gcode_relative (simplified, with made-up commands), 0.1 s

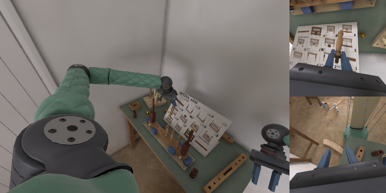R 590 -131 248, -62 -26 -74, -39 92 0, 46. L 721 415 248, 36 -20 -91, 42 91 -3, 20. Base. Camera 123 67 833, 52 59 -62, 74 -67 -1

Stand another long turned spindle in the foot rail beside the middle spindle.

T2 G91 G1 X-22.7 Y-2.2 Z-6.6 A-0.6 B-1.4 C-4.6 S0.4
